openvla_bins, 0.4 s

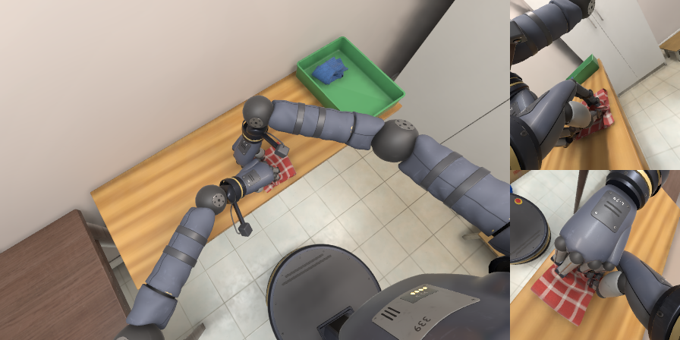R 13 -27 783, 37 14 92, -73 65 20, 0, tips 18 43 123, 25 55 125, 7 53 124, -10 43 56, -22 42 51. L 46 28 759, 31 5 95, -76 62 22, 0, tips 16 -43 123, 23 -54 125, 9 -53 124, -10 -43 56, -22 -42 51. Base. Camera 751, -1 -34 -94

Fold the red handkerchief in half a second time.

123 131 124 127 127 129 41 125 98 138 131 147 132 129 147 133 128 126 135 128 127 132 123 131 123 127 126 129 37 125 158 138 130 108 132 129 108 133 128 130 135 128 129 132 128 128 128
